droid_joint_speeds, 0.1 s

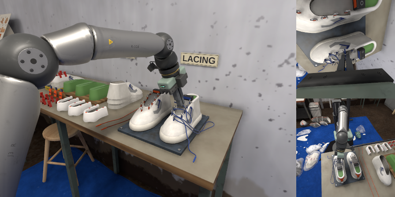R joints -10 23 -24 74 1 64 88, 645 -106 124, 33 -20 -92, 93 -11 36, 3. Torso joints 282. Base. Camera 69 -349 374, 77 52 -36, 56 -83 0

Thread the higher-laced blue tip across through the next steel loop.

[0.14, -0.01, 0.09, -0.02, 0.20, 0.01, -0.31, 0.88, 0.000, 0.000, 0.000, 0.00]
